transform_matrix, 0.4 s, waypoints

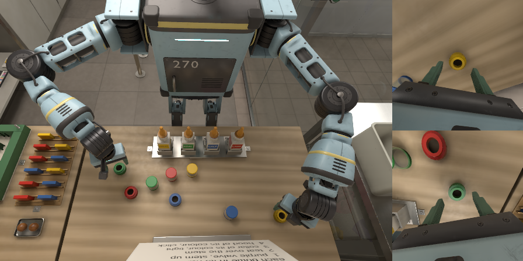R 393 -327 62, 0 -1 -100, 34 -94 1, 68. L 589 315 62, 0 0 -100, 65 76 1, 68. Base. Camera 678 -50 863, -48 5 -88, 2 100 4
right matrix: 0.940 0.342 0.002 0.393 0.342 -0.940 -0.010 -0.327 -0.002 0.010 -1.000 0.062; gripper: 0.068
left matrix: -0.763 0.646 0.003 0.589 0.646 0.763 0.005 0.315 0.001 0.005 -1.000 0.062; gripper: 0.068
base: 0.000 0.000 0.000

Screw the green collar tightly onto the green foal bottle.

right matrix: 0.940 0.342 0.002 0.394 0.342 -0.940 -0.011 -0.326 -0.002 0.011 -1.000 0.014
left matrix: -0.763 0.646 0.002 0.589 0.646 0.763 0.004 0.315 0.001 0.005 -1.000 0.062
